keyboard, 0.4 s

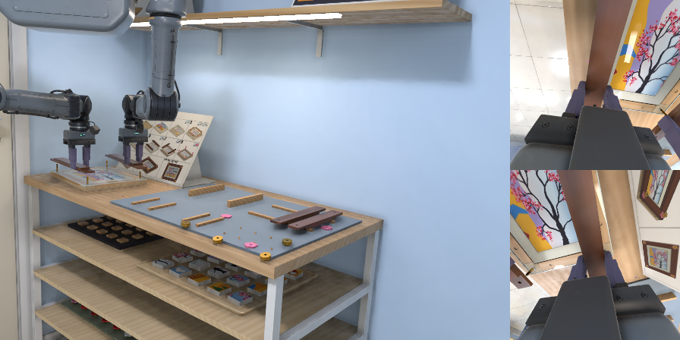R -435 314 1718, 0 100 0, 78 0 63, 36. L -598 321 1624, 0 100 -1, 72 0 69, 36. Base. Camera 402, 1 18 98, 100 -6 0

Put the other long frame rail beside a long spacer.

R> a14 f10 w42 q4 x36 L> f4 w1 x35
